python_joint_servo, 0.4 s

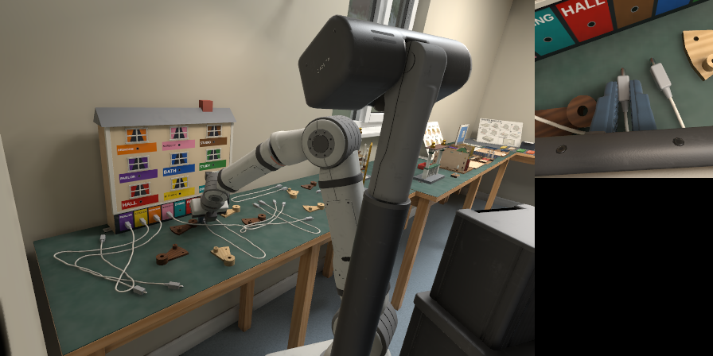R joints -35 15 112 -50 23 69, 578 288 776, 64 10 -76, 15 -99 0, 11. Torso joints 194. Base. Camera -331 391 1246, 89 -32 -32, -31 -95 9
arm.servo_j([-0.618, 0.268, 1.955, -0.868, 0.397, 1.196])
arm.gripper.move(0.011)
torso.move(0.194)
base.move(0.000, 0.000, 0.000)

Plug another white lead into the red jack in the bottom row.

arm.servo_j([-0.611, 0.251, 1.939, -0.790, 0.402, 1.093])
arm.gripper.move(0.000)
